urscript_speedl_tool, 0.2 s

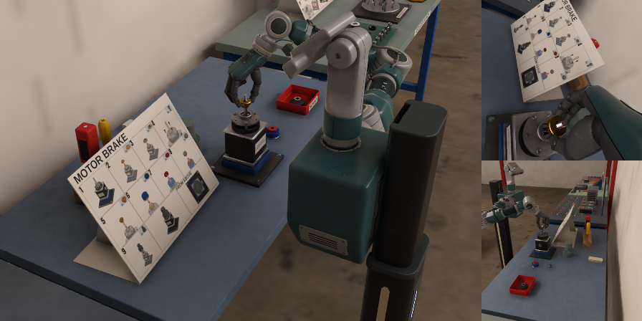R -2 824 1475, 0 100 0, -92 0 -40, 25, tips 15 27 124, 24 69 125, 6 65 124, -10 43 56, -22 42 51. Base. Camera 1803, -1 57 82, 100 2 0

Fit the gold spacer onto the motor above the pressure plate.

speedl(in_tool([0.000, 0.000, 0.057, 0.00, 0.00, 0.00]), a=5)
rq_move(229)
set_thumb([0.000, 0.000, 0.000])
set_index([0.000, 0.000, 0.000])
set_middle([0.000, 0.000, 0.000])
set_ring([0.000, 0.000, 0.000])
set_little([0.000, 0.000, 0.000])
set_base([0.000, 0.000, 0.00])
